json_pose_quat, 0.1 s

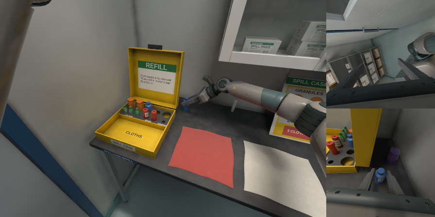R 827 -169 59, 43 64 -64, 83 -56 0, 44. L 48 290 666, -63 24 -73, 63 -39 -67, 128. Base. Head -2 36. Camera 143 -4 514, 81 -3 -59, -4 -100 0
{"right": {"position": [0.827, -0.169, 0.059], "rotation": [0.198, -0.799, -0.427, -0.373], "gripper": 0.044}, "left": {"position": [0.048, 0.290, 0.666], "rotation": [0.285, -0.802, -0.473, 0.227], "gripper": 0.128}, "base": [0.000, 0.000, 0.000], "head": [-0.036, 0.629]}

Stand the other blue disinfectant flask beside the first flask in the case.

{"right": {"rotation": [0.197, -0.800, -0.428, -0.372], "gripper": 0.042}}
